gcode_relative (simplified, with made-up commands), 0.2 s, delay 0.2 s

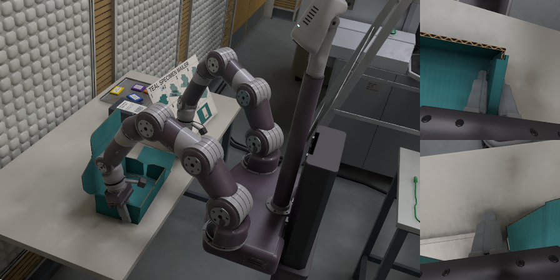R 402 -304 20, -1 17 -98, -5 98 17, 0. L 411 113 19, -31 -2 -95, -7 100 0, 14. Base. Camera -132 1134 1125, 23 -80 -55, -93 -35 11

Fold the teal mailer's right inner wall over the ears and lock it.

T1 G91 G1 X-0.2 Y6.5 Z8.4 A4.1 B0.3 C-0.2 S0.0
T2 G91 G1 X0.0 Y0.0 Z0.0 A0.0 B0.0 C0.0 S12.8
M100 (base) 0.0 -0.1 0.0
